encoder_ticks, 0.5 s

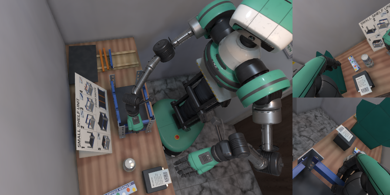R joints 57 0 -57 54 66 -74 -49, 510 82 184, 0 -16 -99, 2 99 -16, 12, tips 20 25 125, 22 53 123, 4 51 122, -11 50 120, -28 55 109. L joints 15 60 16 128 62 -100 25, 398 347 434, 0 0 -100, -100 0 0, 96, tips 15 12 123, 21 -106 124, 4 -106 125, -13 -107 122, -28 -104 102. Torso joints 435. Base. Camera 671 335 1228, -24 -34 -91, -93 36 10
2702,2050,1403,2659,2795,1207,1488,12,20,25,125,22,53,123,4,51,122,-11,50,120,-28,55,109,2217,2728,2226,3502,2757,914,2337,96,15,12,123,21,-106,124,4,-106,125,-13,-107,122,-28,-104,102,435,0,0,2048

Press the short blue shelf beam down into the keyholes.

2723,2048,1477,2618,2839,1240,1461,28,16,24,125,21,67,125,4,66,125,-13,67,121,-28,70,109,2217,2728,2225,3503,2756,914,2338,96,15,12,123,21,-106,124,4,-106,125,-13,-107,122,-28,-104,102,436,0,0,2048
